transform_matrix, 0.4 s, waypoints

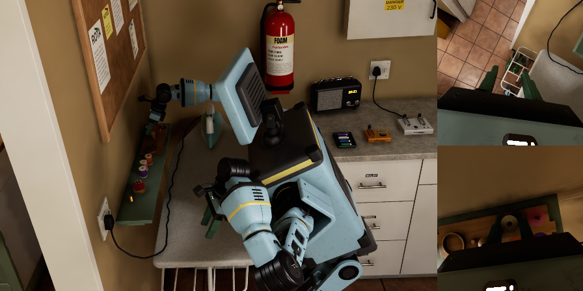R 650 -510 1027, 45 0 -89, 1 -100 0, 31. L 332 338 1164, 41 11 -90, 26 -96 0, 50. Base. Camera 225 1388 2095, 5 -85 -52, -100 -2 -6
right matrix: 0.891 0.011 0.454 0.650 0.011 -1.000 0.001 -0.510 0.454 0.004 -0.891 1.027; gripper: 0.031
left matrix: 0.872 0.264 0.412 0.332 0.240 -0.964 0.111 0.338 0.427 0.002 -0.904 1.164; gripper: 0.050
base: 0.000 0.000 0.000

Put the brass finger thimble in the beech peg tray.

right matrix: 0.892 0.010 0.452 0.646 0.011 -1.000 0.001 -0.510 0.452 0.004 -0.892 1.033; gripper: 0.044
left matrix: 0.871 0.265 0.413 0.332 0.241 -0.964 0.110 0.337 0.428 0.003 -0.904 1.164
